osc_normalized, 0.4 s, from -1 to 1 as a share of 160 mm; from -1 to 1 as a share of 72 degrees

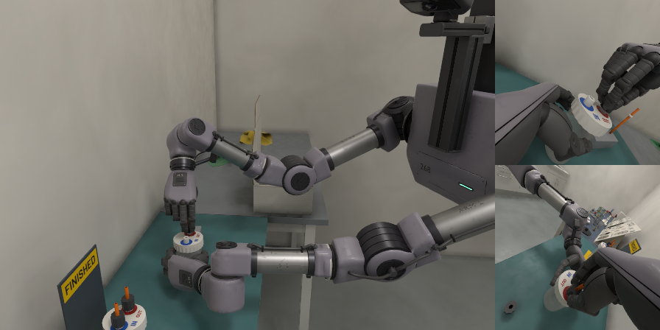R 654 -203 143, 0 0 -100, 19 98 0, 17, tips 15 29 125, 22 62 126, 5 61 126, -11 40 66, -27 37 59. L 660 -180 73, -26 -93 -27, -96 27 -1, 56, tips 15 -13 124, 24 -84 126, 5 -85 125, -14 -84 122, -34 -77 109. Base. Camera 732 624 594, -25 -91 -33, -96 27 0

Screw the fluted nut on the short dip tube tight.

[0.002, 0.005, -0.004, -0.005, 0.002, -0.583, 1.00, 0.005, 0.045, -0.020, -0.007, -0.023, -0.012, 0.000, -0.020, -0.012, 0.000, 0.000, -0.030, -0.001, -0.001, -0.020, 0.000, 0.000, 0.000, 0.000, 0.000, 0.000, 0.14, 0.000, 0.000, 0.000, 0.000, -0.001, 0.000, 0.000, 0.000, 0.000, 0.000, 0.000, 0.000, 0.000, 0.000, 0.000, 0.000, 0.000, 0.000]
